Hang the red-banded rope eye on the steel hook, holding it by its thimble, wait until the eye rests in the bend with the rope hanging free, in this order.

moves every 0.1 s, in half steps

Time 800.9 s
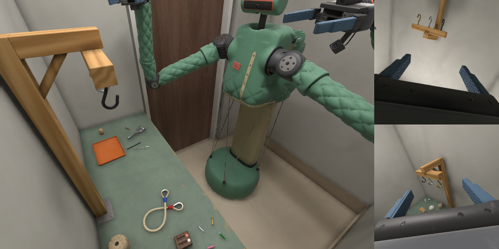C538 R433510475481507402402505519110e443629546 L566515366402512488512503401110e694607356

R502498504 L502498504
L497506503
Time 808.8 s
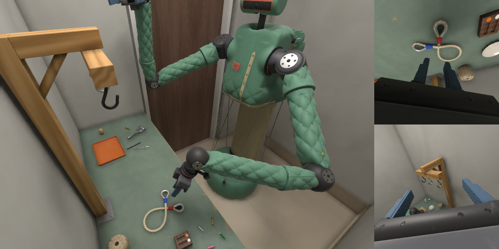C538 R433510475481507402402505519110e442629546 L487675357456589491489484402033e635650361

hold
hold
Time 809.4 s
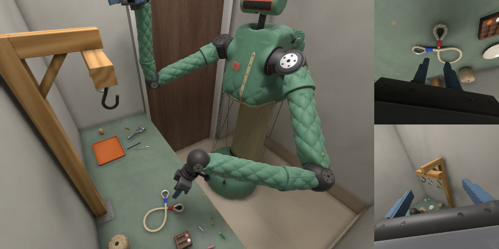C538 R433510475481507402402505519110e442629546 L488679356457590492489486402041e637652362

L524572489517482497500
L524574486517482497500
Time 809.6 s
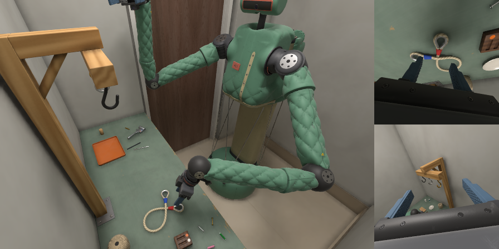C538 R433510475481507402402505519110e442629546 L491687355459591495495492400060e639655364

L517566491514486497500
L508556494510490495500
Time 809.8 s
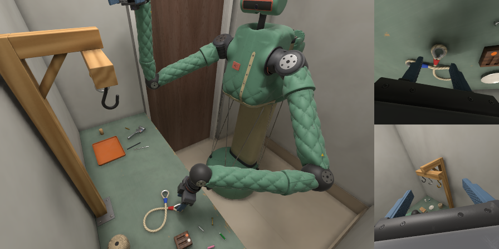C538 R433510475481507402402505519110e443629546 L492695354460592498500498400060e640657366

L500540497504494498500
L496528499
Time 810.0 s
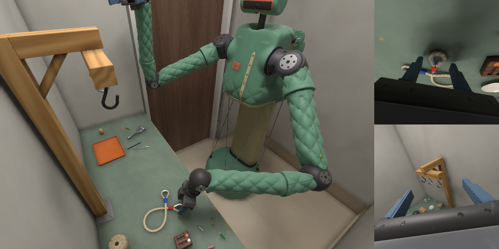C538 R433510475481507402402505519110e442629546 L492700353461592499503500400060e640658367

L494520500
L496516502
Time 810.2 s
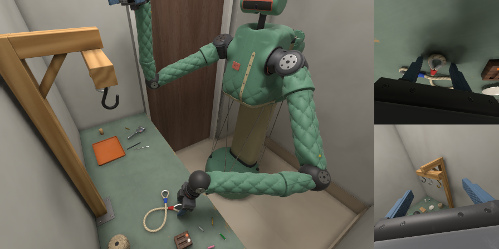C538 R433510475481507402402505519110e443629546 L492703353461592499503500400060e639659367

L497508503
hold
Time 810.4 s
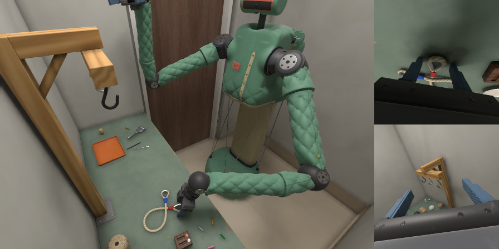C538 R433510475481507402402505519110e442629546 L492704353461592499503500400060e639660368

L499498501500500500460
L499498501500500500460
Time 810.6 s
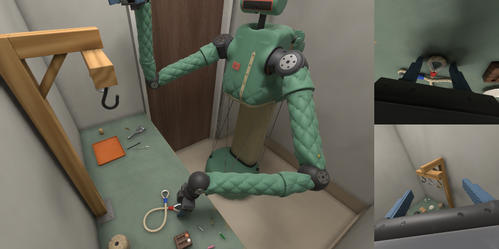C538 R433510475481507402402505519110e443629546 L492704353461592499503500400060e639660368

L500498503500500500460
L500498503500500500460
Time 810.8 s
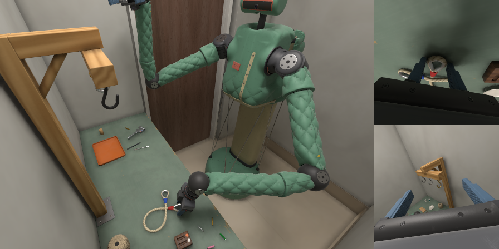C538 R433510475481507402402505519110e443629546 L491704353461592499503500400043e639660368

L500498500500500500490
L500498500500500500490
